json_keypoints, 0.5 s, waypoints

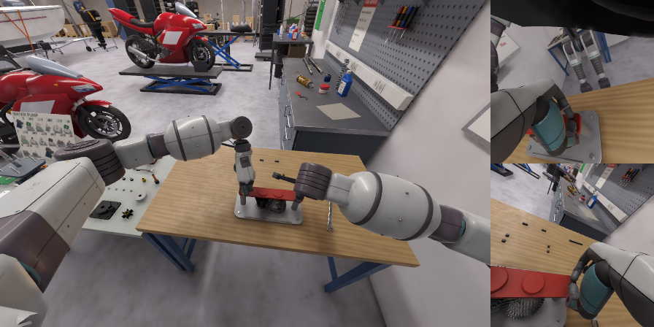R 567 -162 115, 0 -1 -100, 91 -42 1, 0, tips 24 43 133, 28 71 136, 9 56 79. L 565 68 115, 0 0 -100, 90 43 0, 0, tips 24 -42 134, 27 -70 136, 9 -56 79. Base. Camera 156 10 670, 71 9 -70, 12 -99 0
{"right": {"points": [566.1, -161.4, 235.2, 557.5, -158.1, 115.1, 575.6, -166.6, 115.3], "thumb": [24.1, 43.3, 133.3], "index": [27.6, 70.8, 136.0], "middle": [9.0, 55.8, 78.6]}, "left": {"points": [565.0, 68.2, 235.5, 574.1, 72.9, 115.5, 555.8, 64.1, 115.5], "thumb": [23.9, -42.2, 133.5], "index": [27.0, -69.9, 136.4], "middle": [8.8, -55.8, 78.7]}, "base": [0.0, 0.0, 0.000]}

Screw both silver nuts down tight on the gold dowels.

{"right": {"points": [567.0, -161.4, 234.1, 555.6, -157.1, 114.0, 579.2, -168.1, 114.2], "thumb": [24.0, 38.2, 133.1], "index": [27.3, 75.4, 135.9], "middle": [9.0, 55.9, 78.5]}, "left": {"points": [566.3, 67.7, 235.3, 578.1, 73.8, 115.3, 554.2, 62.3, 115.3], "thumb": [23.9, -37.8, 133.4], "index": [26.5, -76.1, 136.4], "middle": [8.8, -55.3, 80.1]}, "base": [0.0, -0.1, 0.000]}
